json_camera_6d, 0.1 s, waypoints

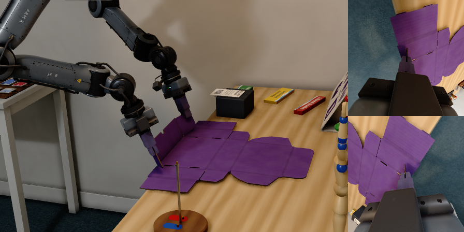R -61 101 1641, 40 88 26, -86 46 -21, 2. L 42 -6 1931, 37 92 12, 62 -15 -77, 2. Base. Camera 730, -5 -94 -35
{"right": {"position": [-0.061, 0.101, 1.641], "rotation": [0.301, 0.139, -0.943, -0.863, 0.460, -0.208], "gripper": 0.002}, "left": {"position": [0.042, -0.006, 1.931], "rotation": [0.696, -0.360, 0.622, 0.616, -0.146, -0.774], "gripper": 0.002}, "base": [0.000, 0.000, 0.000]}

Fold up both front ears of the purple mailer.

{"right": {"position": [-0.042, 0.092, 1.652], "rotation": [0.653, -0.065, -0.755, -0.660, 0.441, -0.609], "gripper": 0.000}, "left": {"position": [0.050, -0.007, 1.919], "rotation": [0.836, -0.386, 0.389, 0.415, -0.019, -0.910], "gripper": 0.000}, "base": [0.000, 0.000, 0.000]}
